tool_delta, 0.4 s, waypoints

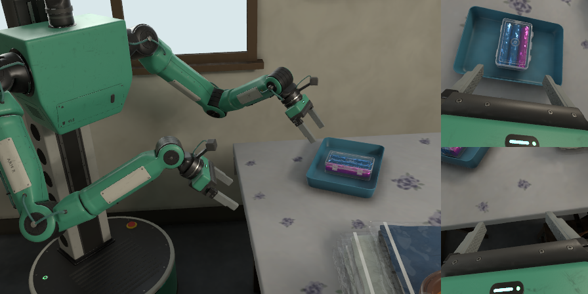R 6 661 968, 74 67 7, 10 -1 -100, 110. L 297 621 1250, 58 77 -27, -41 -1 -91, 109. Camera 1470, -1 47 88, 100 3 0

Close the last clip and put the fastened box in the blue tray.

R500500500 L501500493500500500500
